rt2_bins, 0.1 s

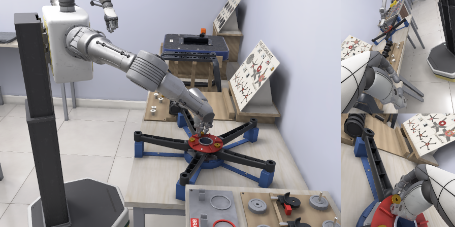R 523 -400 872, 0 0 -100, 84 54 0, 17, tips 16 34 134, 26 68 136, 7 68 135, -11 46 60. L 366 579 1092, 0 0 -100, -17 99 0, 4, tips 17 -36 122, 19 -66 124, 7 -47 80, -11 -43 71. Base. Camera -117 -1516 1620, 36 81 -46, 92 -38 4

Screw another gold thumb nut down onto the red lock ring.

0 128 128 129 128 128 128 210 128 128 128 128 129 128 128 129 128 128 128 128 128 128 128 128 128 128 246 128 128 128 128 128 128 128 128 128 128 128 128 128 128 128
